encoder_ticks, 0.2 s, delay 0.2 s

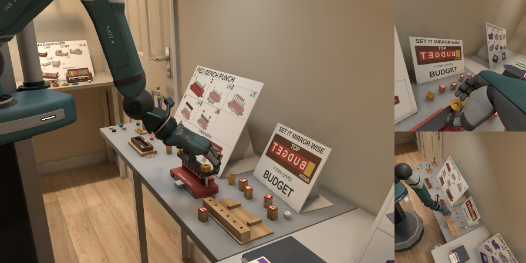R joints -40 42 124 -31 41, 448 365 84, -6 46 -89, 99 14 0, 38, tips 15 20 124, 24 73 125, 7 73 126. Torso joints 666. Base. Camera 1037 -276 474, -65 68 -32, 73 68 -3
1597,2526,3457,1697,2514,38,15,20,124,24,73,125,7,73,126,666,0,0,2048

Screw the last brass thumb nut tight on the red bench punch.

1596,2480,3496,1657,2458,72,15,3,124,24,90,125,7,91,126,666,0,0,2048
